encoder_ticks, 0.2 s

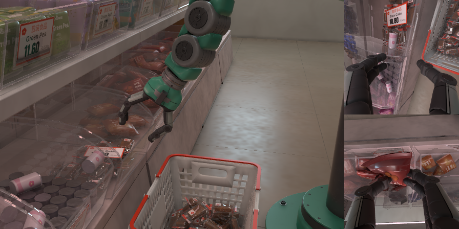R joints 6 25 24 27 -20 -10 -119, 602 -398 213, 49 -5 -87, 12 99 0, 21, tips 0 -27 146, 12 12 147, -12 11 147. L joints 33 25 -30 26 -2 -13 28, 647 264 210, 55 -9 -83, -83 2 -55, 65, tips 0 42 145, 12 -40 146, -12 -40 146. Camera 469 1210 593, 9 -94 -34, -99 -11 1
2120,2330,2319,2359,1815,1934,700,21,0,-27,146,12,12,147,-12,11,147,2425,2335,1711,2346,2023,1897,2371,65,0,42,145,12,-40,146,-12,-40,146

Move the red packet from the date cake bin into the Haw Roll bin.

2085,2350,2299,2316,1684,1966,921,17,0,-25,146,12,10,146,-12,10,147,2426,2341,1709,2330,2043,1920,2341,55,0,37,145,12,-36,146,-12,-36,146
